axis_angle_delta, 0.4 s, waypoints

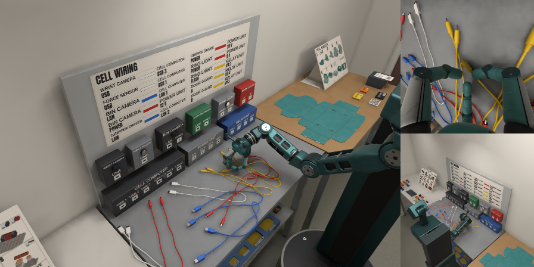R 252 -563 30, 53 -17 -83, -79 26 -56, 21, tips 0 -19 137, 16 9 136, -16 9 136. Base. Camera 1056 7 976, -58 -55 -61, -69 72 1

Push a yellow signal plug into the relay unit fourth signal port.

position: 1.3 -0.4 -2.3; rotation: 0.05 0.04 1.00 1.9; gripper: 2.1; thumb: 0.0 0.0 0.0; index: 0.0 0.0 0.0; middle: 0.0 0.0 0.0
base: 0.0 0.0 0.0
